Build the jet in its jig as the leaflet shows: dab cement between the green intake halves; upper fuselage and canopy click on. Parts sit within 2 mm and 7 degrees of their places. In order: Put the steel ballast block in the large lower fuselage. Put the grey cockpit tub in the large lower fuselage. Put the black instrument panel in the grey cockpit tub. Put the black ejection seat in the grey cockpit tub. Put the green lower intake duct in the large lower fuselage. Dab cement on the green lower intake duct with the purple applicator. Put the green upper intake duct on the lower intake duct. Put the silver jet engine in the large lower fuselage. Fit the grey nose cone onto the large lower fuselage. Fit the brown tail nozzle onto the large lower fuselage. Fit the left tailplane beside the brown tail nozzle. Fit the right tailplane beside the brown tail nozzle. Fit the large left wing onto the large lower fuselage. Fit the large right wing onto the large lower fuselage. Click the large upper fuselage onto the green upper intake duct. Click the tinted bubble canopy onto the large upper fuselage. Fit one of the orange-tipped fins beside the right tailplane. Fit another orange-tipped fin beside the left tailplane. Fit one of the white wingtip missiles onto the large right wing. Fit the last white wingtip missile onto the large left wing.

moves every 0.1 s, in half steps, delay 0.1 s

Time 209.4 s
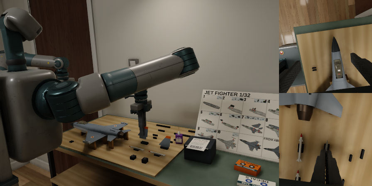C512 R497613527500600500557500582003e539518458 L386585574500600500557500582128e302508581

R394434530
R390434531
R387434530
R395444527e445460568
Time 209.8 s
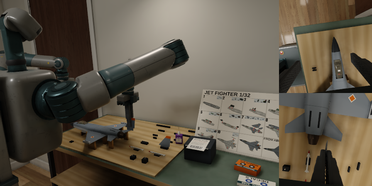C512 R479602532500600500557500582003e532510468 L386585574500600500557500582128e302508581

R408462523e448470561
R429490518e459488550
R450520513e474508540
R469530507
